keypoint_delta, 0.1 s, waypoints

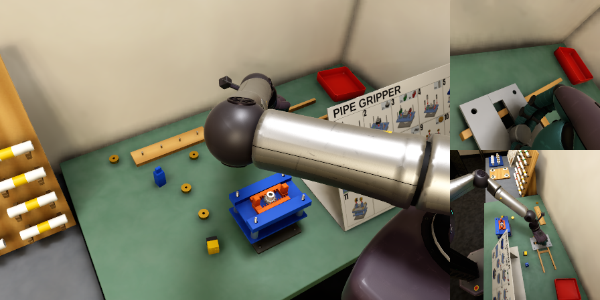R 119 774 822, 0 100 0, 52 0 85, 18, tips 16 30 124, 24 64 125, 6 63 125, -10 40 59, -21 40 53. Camera 807, 0 73 68, 100 0 0

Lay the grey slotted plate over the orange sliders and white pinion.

R501494499506500511491500486t501517494i498491497m500490496r500501498l500501499
